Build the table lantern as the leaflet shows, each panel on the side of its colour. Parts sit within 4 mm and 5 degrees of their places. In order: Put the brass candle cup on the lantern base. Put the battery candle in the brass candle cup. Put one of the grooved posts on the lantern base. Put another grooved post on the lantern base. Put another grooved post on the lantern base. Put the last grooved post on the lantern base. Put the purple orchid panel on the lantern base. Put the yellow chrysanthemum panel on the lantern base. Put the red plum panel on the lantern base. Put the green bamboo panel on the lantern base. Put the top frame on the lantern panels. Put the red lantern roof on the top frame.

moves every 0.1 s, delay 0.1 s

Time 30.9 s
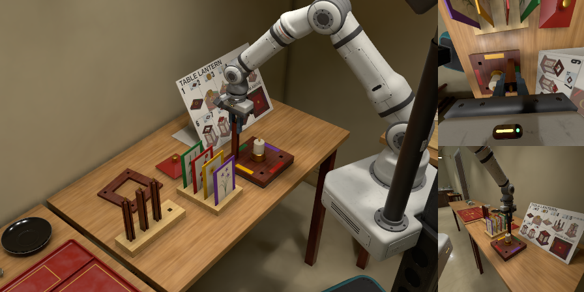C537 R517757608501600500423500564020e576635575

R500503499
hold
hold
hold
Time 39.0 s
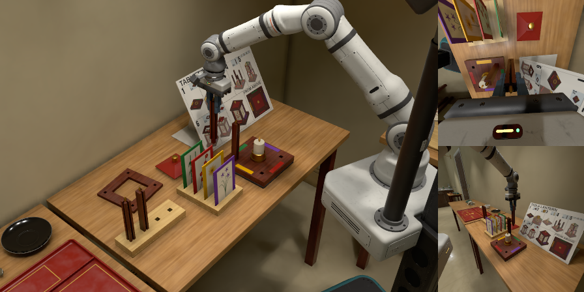C537 R501739615500600500423500564020e572638575

R557506529
R557508526
R552512523
R545516519
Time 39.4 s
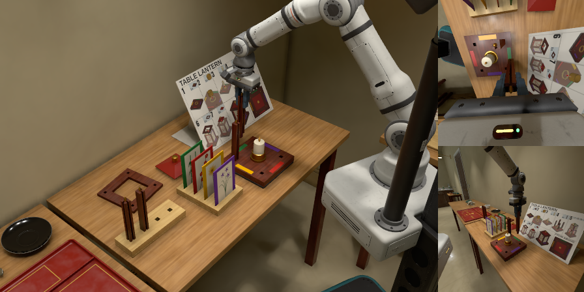C537 R526743627500600500422500563020e584631580

R530519512
R514517506
R504511502
hold
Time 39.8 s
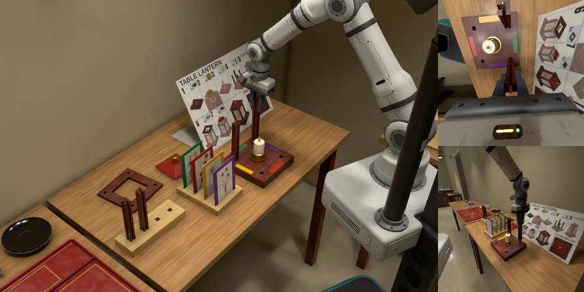C537 R536750631501600500422500563020e589630585

hold
hold
hold
R500502499
R501504499
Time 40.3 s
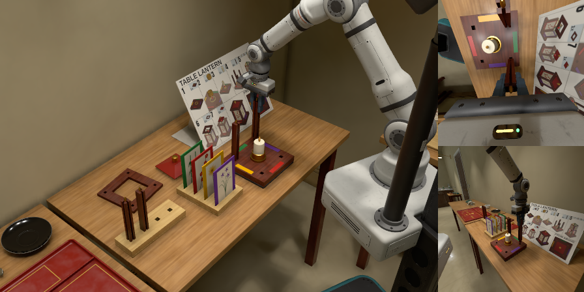C537 R536751632501600500422500563020e588631585

R500506499
R500505499
R500505499
R500505500
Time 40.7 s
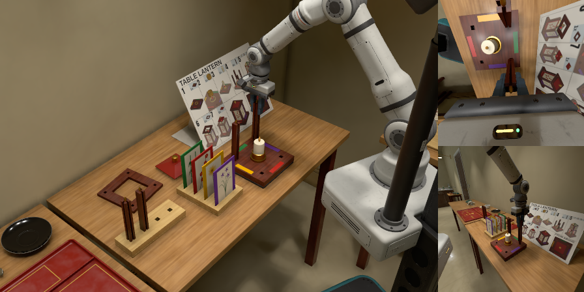C537 R537753631501600500422501563020e587632586

R500505500
R500505500
R500505500
R500505500
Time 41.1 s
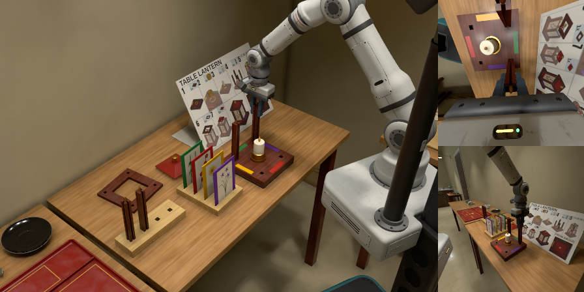C537 R536755631500600500422500563020e587633586

R500506500
R501506500
R500505500
R500504500
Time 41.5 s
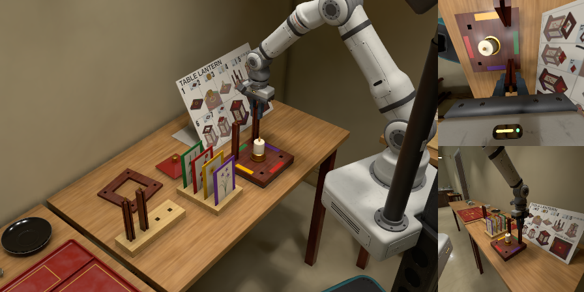C537 R537758631501600500422500563020e586634587

hold
hold
R501501499500500500512
hold
hold
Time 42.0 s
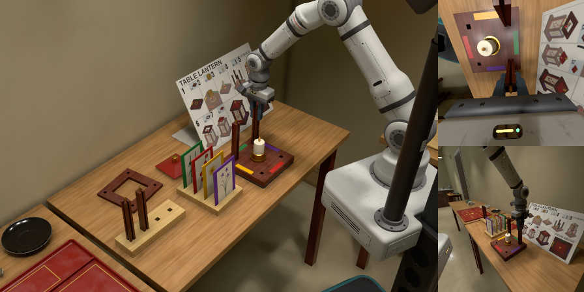C537 R537759631500600500422500563020e585634588

hold
R500500500
hold
hold
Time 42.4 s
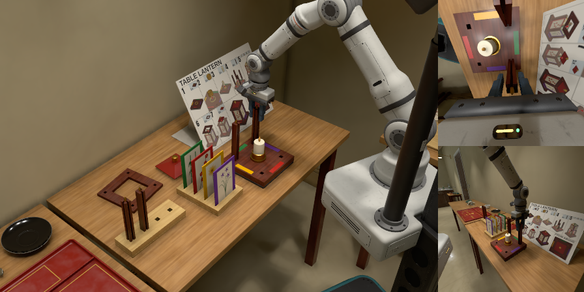C537 R537759631501600500422500563032e585635588

hold
hold
hold
hold
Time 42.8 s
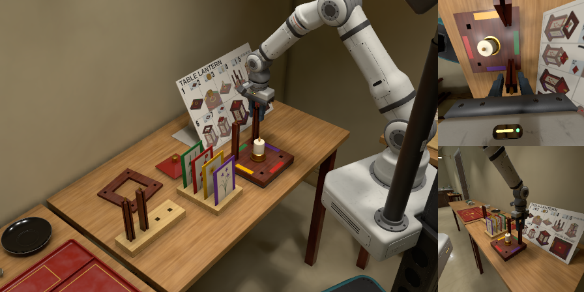C537 R537759631501600500422500563032e585635588

hold
hold
hold
hold
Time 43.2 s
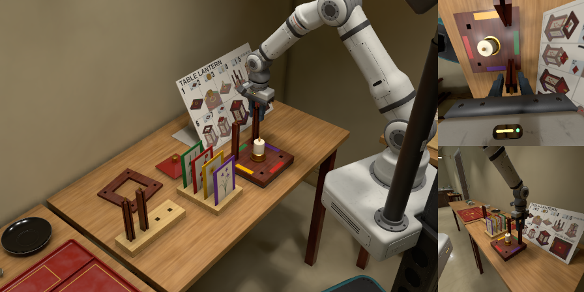C537 R537759631501600500422500563032e585635588

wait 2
R500488500
R500475500
R500462500
R500457500
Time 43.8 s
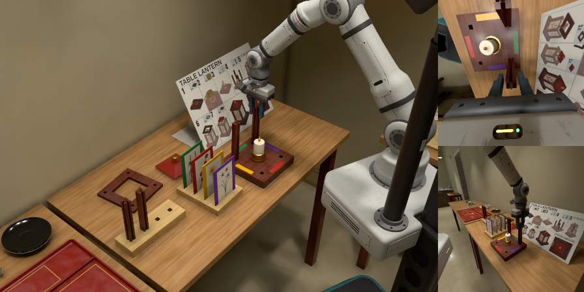C537 R537754631501600500422500563032e587632586

R500462500
R500472500
R500485500
R500495500
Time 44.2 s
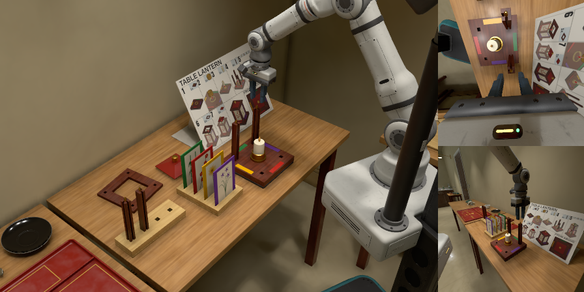C537 R537738631500600500422500563032e593626581

hold
hold
B501500503
B502500510
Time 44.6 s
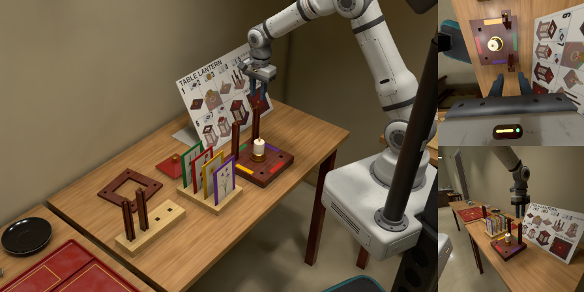C537 R537737631501600500422500563032e593626580

B504500523
R500500499 B507500538
R499500498 B510501552
B512502566
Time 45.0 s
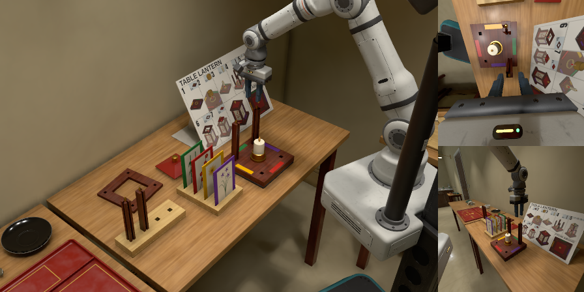C537 R531737628500600500419500559032e591626580

B514503578
R500499499 B516505587
R499500499500499500500 B518507593
B519508593
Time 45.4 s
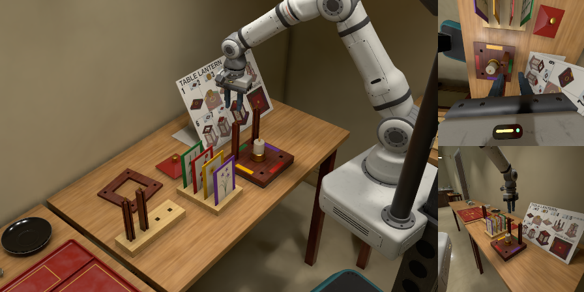C537 R512737610500600500410500543032e581625575

B520510592
R499500500 B521513587
R497502500 B518513585
B515514581
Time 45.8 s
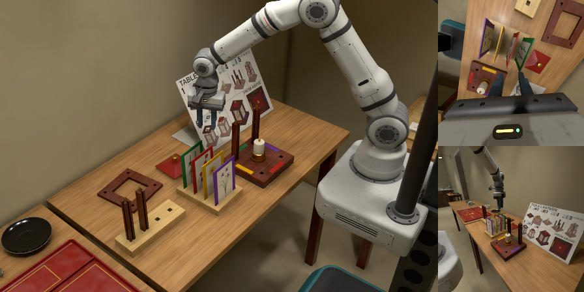C537 R491738582501600500402501518032e567626566

B514519568
B512522559
B510522556
R503497501 B510525544
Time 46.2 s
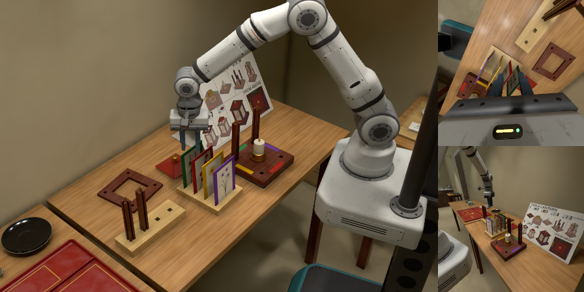C537 R481738555501600500400501496032e558626556

B509528529
B507528523
R502499501 B507529514
hold
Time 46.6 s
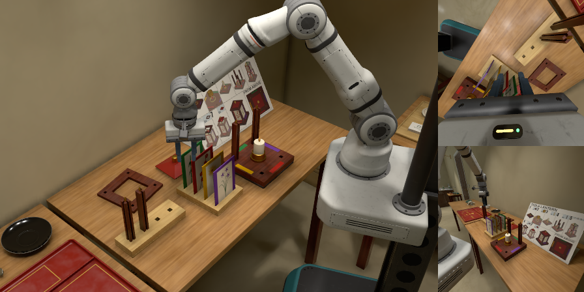C537 R479737544500600501401500487032e555626550

R499500500500501500500
hold
hold
hold
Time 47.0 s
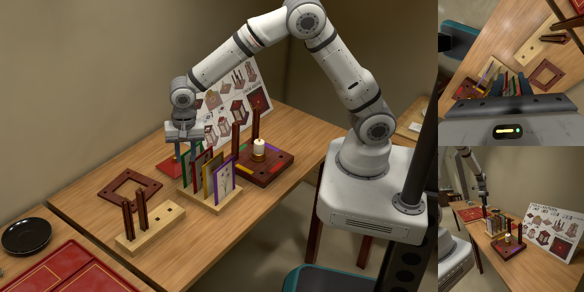C537 R479737544500600500401500487032e555626550

hold
R493498495500504500504 B500500500
R485496490500509500500
R476499482500517500500
R466505478500525500500
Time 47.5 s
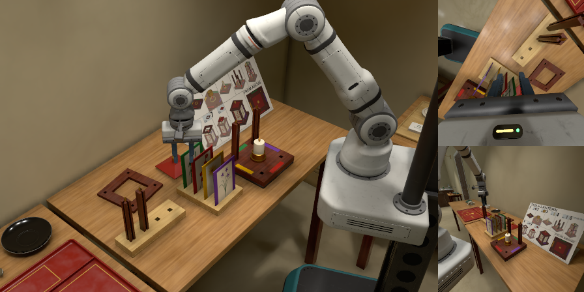C537 R476736541500600500400500494036e553627548

R459509474500531500500
R459508472500534500500
R461507473500532501500
R463508476500528501500
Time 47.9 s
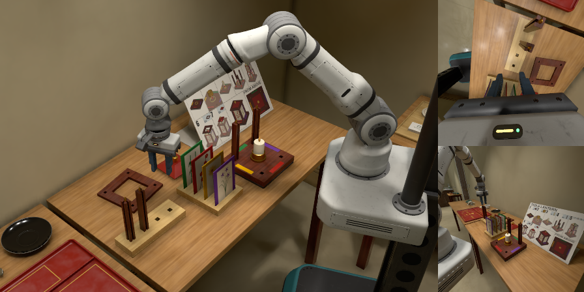C537 R460739530501600501407501537036e541638543

R472510482500520501500
R482510488500511500500
R492505495499504500500
R498502498499501501500
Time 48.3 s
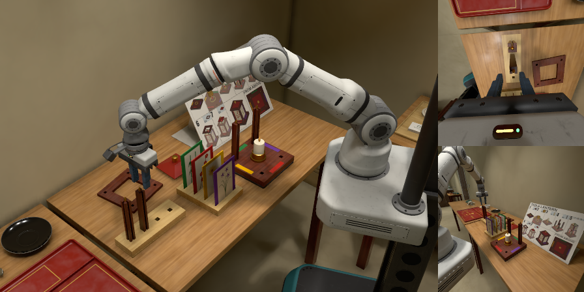C537 R447743522501600501422500563036e531651539

R500500500
hold
R500501501
R500509503
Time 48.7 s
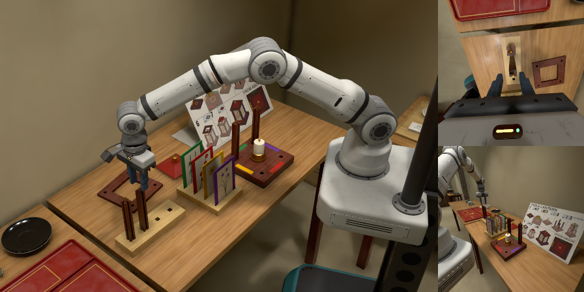C537 R446743522500600500423500564036e531651539

R500517505500501500500
R500526505
R500530502
R500527500
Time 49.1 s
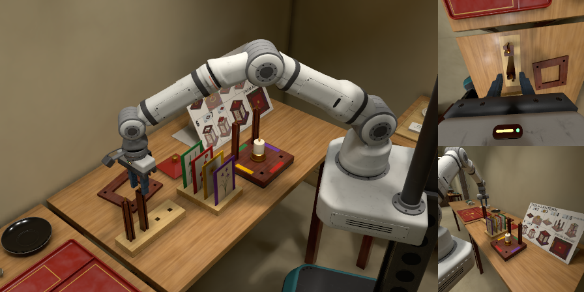C537 R446750524500600500424500565036e529654539

R500520500
R500510500
hold
hold
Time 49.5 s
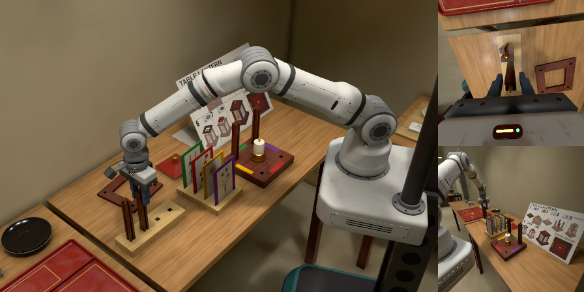C537 R446759524500600500424500565036e527658539

R500499500500500500474
hold
hold
hold
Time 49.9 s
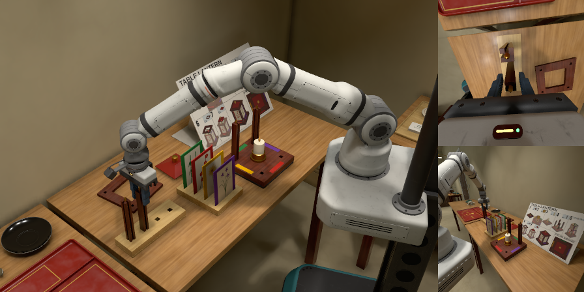C537 R446759524500600500424500565030e527658539

hold
hold
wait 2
R501490500
R502480500
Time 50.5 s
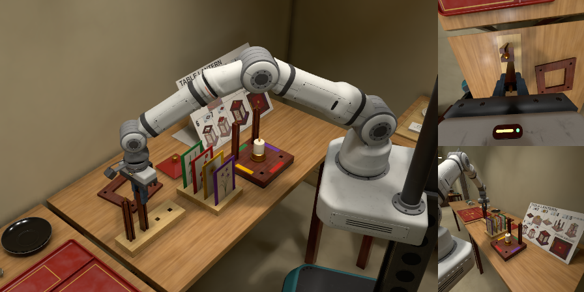C537 R446759524500600500424500565020e527658539

R507474501500499500500
R515473503500497500500
R531473506500493500500
R547476510500488500500
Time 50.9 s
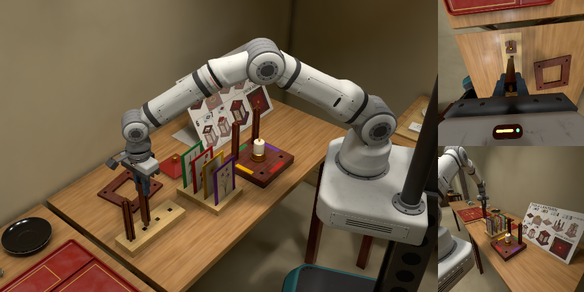C537 R449750524500600500422500563020e531651539

R557480512501483500500
R560485513501480500500
R560490514500477499500
R560493517500475499500
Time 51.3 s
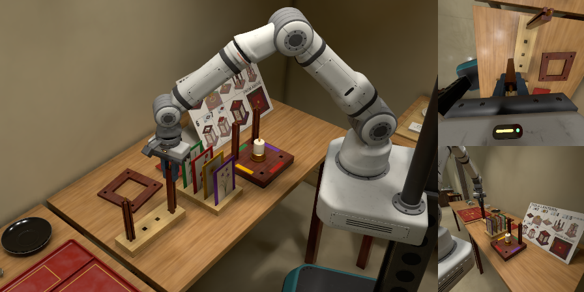C537 R472741529499600501410499543020e548631543

R559496520500474499500
R557498523500473499500
R553499527500472499500
R550499532500471499500
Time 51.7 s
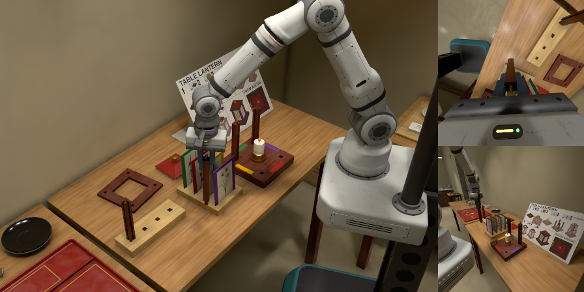C537 R497739537499600500400499506020e566619548

R546499538501471500500
R542500543501472500500
R539502546500473499500
R536503549500473499500
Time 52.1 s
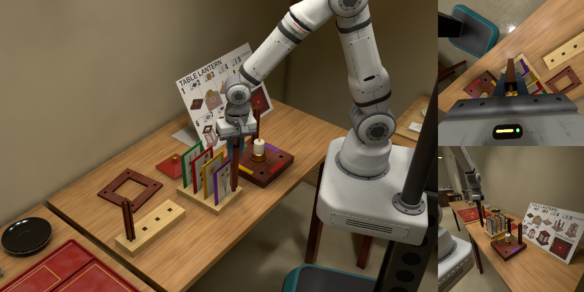C537 R518739553499600500407499463020e581612554

R535505552501475500500
R533508552501477500500
R530513550501481499500
R525517544501486499500
